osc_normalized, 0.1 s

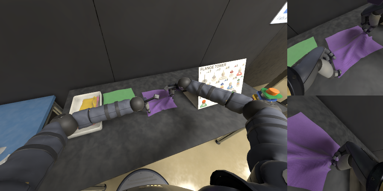R 629 -302 34, -1 -9 -100, 100 6 -1, 0, tips 16 39 123, 17 53 124, 7 45 63, -10 43 56, -22 41 51. L 523 -103 32, -5 -37 -93, -100 -4 7, 27, tips 15 -18 125, 15 -76 126, 6 -43 74, -10 -40 66, -21 -39 59. Base. Head -8 46. Camera 130 -12 581, 69 -10 -72, -14 -99 0

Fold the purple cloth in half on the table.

[0.000, 0.000, 0.000, 0.000, 0.000, 0.000, 1.00, 0.000, 0.000, 0.000, 0.000, 0.000, 0.000, 0.000, 0.000, 0.000, 0.000, 0.000, 0.000, 0.000, 0.000, 0.000, 0.041, 0.000, -0.019, 0.001, 0.004, -0.008, 0.44, 0.000, 0.000, 0.000, 0.000, 0.000, 0.000, 0.000, 0.000, 0.000, 0.000, 0.000, 0.000, 0.000, 0.000, 0.000, 0.000, 0.000, 0.000, 0.000, 0.000]
